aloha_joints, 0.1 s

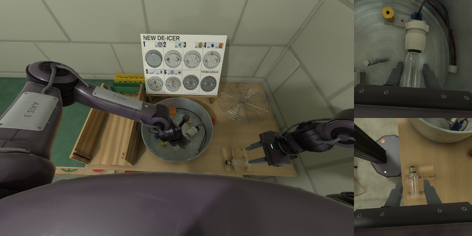R joints 23 107 -50 136 -48 12 -146, 275 -291 156, 0 38 -93, 100 0 0, 43. L joints 83 21 -121 110 -39 -27 -56, 375 -23 41, 21 -30 -93, -70 -71 7, 41. Torso joints 850. Base. Camera 123 0 686, 51 2 -86, 3 -100 0
[1.442, 0.368, -2.108, 1.916, -0.686, -0.479, -0.972, 0.37, 0.405, 1.872, -0.871, 2.369, -0.845, 0.210, -2.548, 0.39, 0.850, 0.000, 0.000, 0.000]

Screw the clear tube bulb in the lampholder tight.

[1.388, 0.547, -2.087, 1.845, -0.483, -0.105, -1.138, 0.37, 0.404, 1.876, -0.876, 2.365, -0.840, 0.215, -2.554, 0.39, 0.850, 0.000, 0.000, 0.000]
